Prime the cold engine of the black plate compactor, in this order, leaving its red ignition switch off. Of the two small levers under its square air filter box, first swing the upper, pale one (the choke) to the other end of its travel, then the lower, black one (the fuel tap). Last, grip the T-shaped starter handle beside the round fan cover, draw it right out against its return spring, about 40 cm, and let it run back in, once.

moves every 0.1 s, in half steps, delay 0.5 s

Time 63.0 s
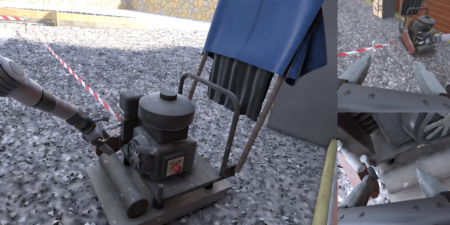C524 R451647470553577536536518409094e394558404 L268543559592539506505504400094e201545490

R525502476
hold
hold
R503492482
R482478484
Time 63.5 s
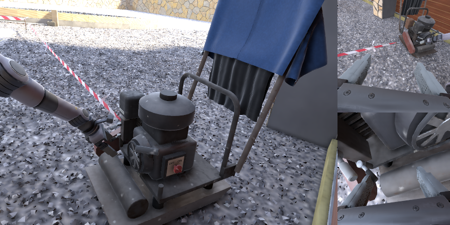C524 R455646468551577539539520410094e396557402 L268543559592539506505504400094e201545490

R464460484
R457442481
R467436467496504499500
R480434459493506500500
R508438451488512499490
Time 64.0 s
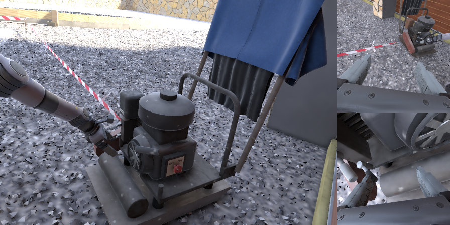C524 R455646467552577538538519409094e397557400 L268543559592539506505504400094e201545490

R535448444480520498500
R556456442474526499483
R566460442472528497500
R570462439472528497492
R570462439472526497500
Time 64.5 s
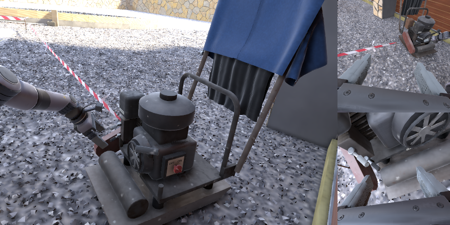C524 R446631460554578533534515407094e402555380 L268543559592539506505504400094e201545490

R570460439472526497493
R567460440474526499500
R557464447477524498496
R547470458480520498500
R530482475487514498500
